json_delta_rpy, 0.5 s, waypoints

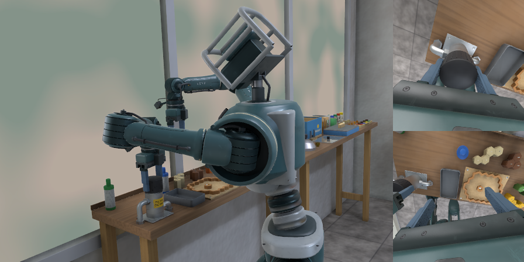R 387 -263 1118, 0 0 -100, 0 -100 0, 110. L 410 -47 992, 0 -1 -100, -24 -97 1, 65. Base. Camera -114 1104 1379, 29 -94 -16, -96 -29 -5

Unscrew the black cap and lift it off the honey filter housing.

{"right": {"position": {"x": 0.2, "y": -0.1, "z": -0.2}}, "left": {"position": {"x": 0.0, "y": -0.5, "z": 1.2}, "rotation": {"roll": 0.8, "pitch": 1.0, "yaw": 69.5}, "grip": 0.53}, "base": {"forward": -0.3, "left": -0.2, "turn_left": 0.0}}
